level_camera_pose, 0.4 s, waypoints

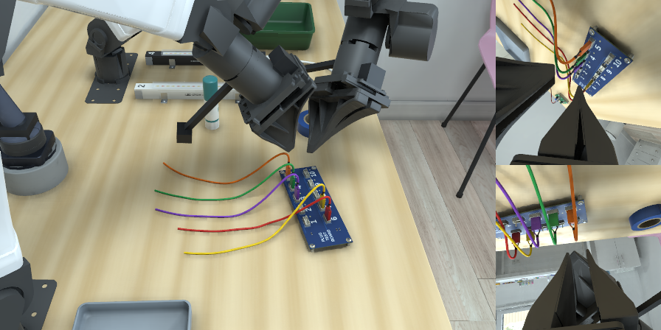R 55 432 561, 68 72 14, -21 0 98, 19. L 96 442 564, -28 66 -69, 82 55 19, 0. Camera 514, 0 65 76, 100 -1 0
R514608390568572514479500598019 L524611391472566431582555519000

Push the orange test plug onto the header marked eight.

R514614390568572514479501598019 L520623393470566431580557519000
